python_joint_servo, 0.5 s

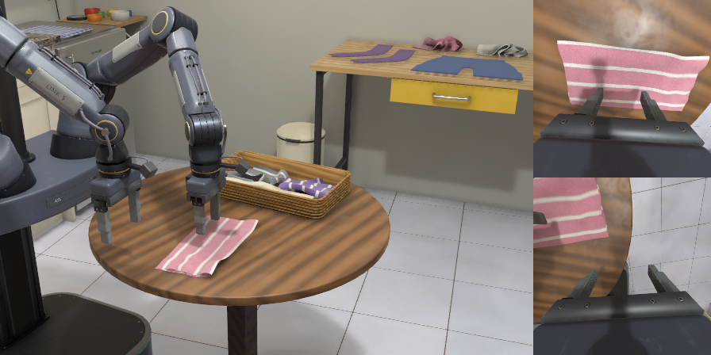R joints 0 33 7 105 -32 48 25, 456 -184 105, 1 1 -100, 7 -100 -1, 93. L joints -13 62 13 74 -37 57 50, 545 11 49, 0 0 -100, 11 -99 0, 68. Torso joints 440. Camera 1275 -1134 731, -42 82 -39, 89 45 0
right.servo_j([0.002, 0.584, 0.120, 1.833, -0.566, 0.836, 0.438])
right.gripper.move(0.093)
left.servo_j([-0.227, 1.086, 0.221, 1.297, -0.638, 0.996, 0.870])
left.gripper.move(0.068)
torso.move(0.440)

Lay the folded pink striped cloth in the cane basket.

right.servo_j([0.051, 0.422, 0.122, 1.923, -0.520, 0.889, 0.388])
right.gripper.move(0.106)
left.servo_j([-0.231, 1.179, 0.237, 1.201, -0.663, 1.008, 0.869])
torso.move(0.439)
